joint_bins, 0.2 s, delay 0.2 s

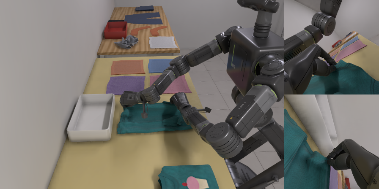R joints 63 3 -78 63 -3 -89 53, 627 -86 74, 19 -62 -76, 97 0 25, 0, tips 15 40 125, 22 52 126, 2 47 125, -12 47 122, -28 49 110. L joints 60 36 -102 110 73 11 -19, 330 -91 80, 13 -69 -71, -13 70 -71, 0, tips 14 -39 125, 21 -50 126, 8 -52 126, -13 -48 121, -27 -49 110. Torso joints 300. Base. Camera 535 998 823, 0 -85 -53, -100 2 -3

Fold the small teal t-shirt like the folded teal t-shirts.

131 117 117 112 132 129 136 0 128 128 128 128 128 128 128 128 128 128 128 128 128 128 128 130 133 118 125 116 145 139 0 128 128 128 128 128 128 128 128 128 128 128 128 128 128 128 129 128 128 128
